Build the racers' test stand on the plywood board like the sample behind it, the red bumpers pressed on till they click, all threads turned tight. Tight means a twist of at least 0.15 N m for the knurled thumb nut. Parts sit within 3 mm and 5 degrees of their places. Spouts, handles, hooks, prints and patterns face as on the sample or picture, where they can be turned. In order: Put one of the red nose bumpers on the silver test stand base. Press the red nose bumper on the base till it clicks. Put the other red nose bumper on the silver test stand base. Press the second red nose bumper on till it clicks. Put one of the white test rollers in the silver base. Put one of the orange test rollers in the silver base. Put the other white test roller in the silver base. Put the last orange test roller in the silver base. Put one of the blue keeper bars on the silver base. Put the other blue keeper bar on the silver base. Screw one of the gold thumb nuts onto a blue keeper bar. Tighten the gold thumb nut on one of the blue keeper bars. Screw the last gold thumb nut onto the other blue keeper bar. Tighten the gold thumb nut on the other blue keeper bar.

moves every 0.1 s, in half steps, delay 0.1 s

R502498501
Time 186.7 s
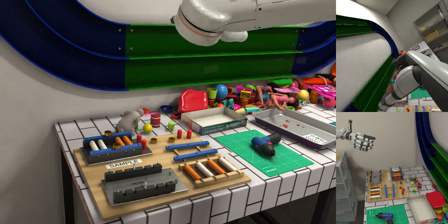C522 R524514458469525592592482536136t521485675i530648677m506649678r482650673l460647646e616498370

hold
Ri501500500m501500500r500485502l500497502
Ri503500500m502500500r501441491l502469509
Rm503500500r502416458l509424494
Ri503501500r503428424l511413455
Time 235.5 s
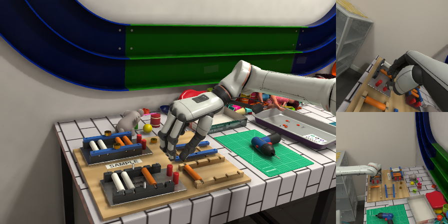C522 R517608446474596491413473458020t521546677i534587678m509587678r486556592l469557583e615554383

R548544521502496485500
R521548508502498491500
R507534502
hold
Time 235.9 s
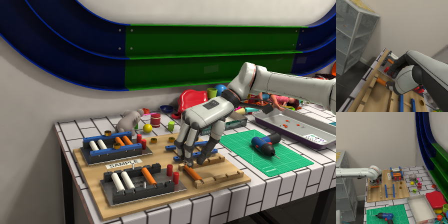C522 R526617450483598492412482456020t521546677i534587678m509587678r486557593l470556584e614554385

hold
hold
hold
hold
R499516498
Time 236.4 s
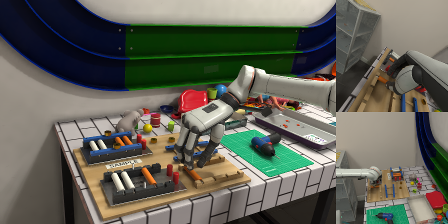C522 R526618450484598493412482456020t521546677i534587678m509587678r486557593l470556584e614554385

R499530498499498498500
R500530500
R502522499t500504500i500496500m500498500
R502512499t500506500i500494500m500496500
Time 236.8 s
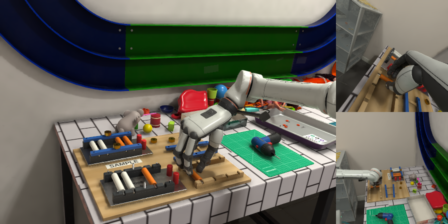C522 R526623450485599492412483455020t521546677i534587678m509587678r486557593l470556584e614555386

Rt500506500i500494500
R502500499t500502500m500495501
Rt500503499m500499500
Rt501507498i499496499m500498499r499501499l500500499
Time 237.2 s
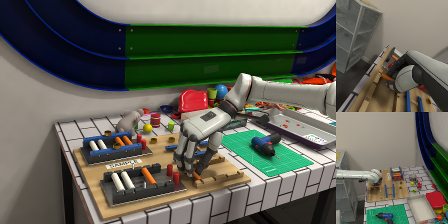C522 R526624450485599492412483455013t521549677i534583679m509583679r486557593l470556584e614555386

Rt501511497i499495498m499497498r500500496l501500496
R502496499t501511497i498494498m499496498
R499472498499502504500t501512497i498493498m500495498r500500496l501501496
R494446495497502509500m500495498r500500496l501501496
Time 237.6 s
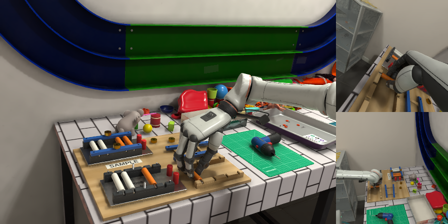C522 R526624450485598492412483455011t521550677i534583679m509583678r486556590l470556581e614554386

R469440486491502519500i499493498r500500496
R441448476487502527500r500501496l500501497
R419474466486504531500r499501496l500501497
R411494462484504532500
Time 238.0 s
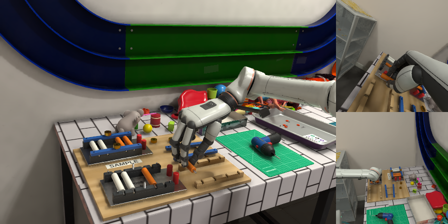C522 R516612446470594486415467458011t521550677i534582679m509583678r487557585l470557577e614554385

R426514468488504524500r499501497l500501497
R448522478493502517500
R473516487495502512500
Rr500502498l500501498
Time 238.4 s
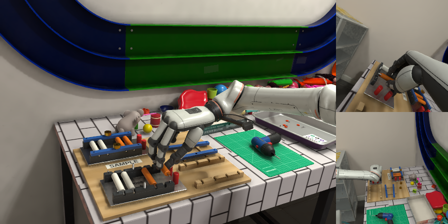C522 R501615440456588479421452463011t521550677i534582679m509583678r486558581l469559574e611555387

hold
R502498499
Rr500502499
hold
hold
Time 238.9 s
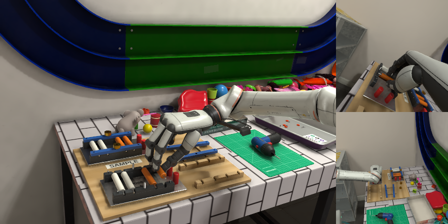C522 R501615440455587479421450464011t521550677i534582679m509583678r486561579l469559572e611555387

R501498498
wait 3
R502510499499502498500
R504520499498506499500
R502526499
R502522501
